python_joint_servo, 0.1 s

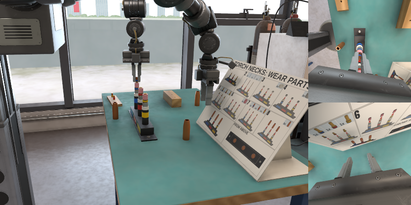R joints 95 4 -128 59 -59 23 -25, 642 -141 132, 0 0 -100, -9 -100 0, 45. L joints 108 5 -125 117 -53 2 -86, 420 83 172, 0 0 -100, 98 -22 0, 9. Torso joints 834. Base. Camera 240 -972 414, 23 92 -31, 97 -24 1
right.servo_j([1.653, 0.062, -2.237, 1.021, -1.026, 0.395, -0.433])
right.gripper.move(0.045)
left.servo_j([1.882, 0.091, -2.187, 2.045, -0.920, 0.027, -1.498])
left.gripper.move(0.009)
torso.move(0.834)
base.move(0.000, 0.000, 0.000)

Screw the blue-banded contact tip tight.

right.servo_j([1.656, 0.065, -2.234, 1.028, -1.027, 0.393, -0.431])
left.servo_j([1.908, 0.075, -2.219, 2.053, -0.877, 0.033, -1.991])
left.gripper.move(0.006)
torso.move(0.833)
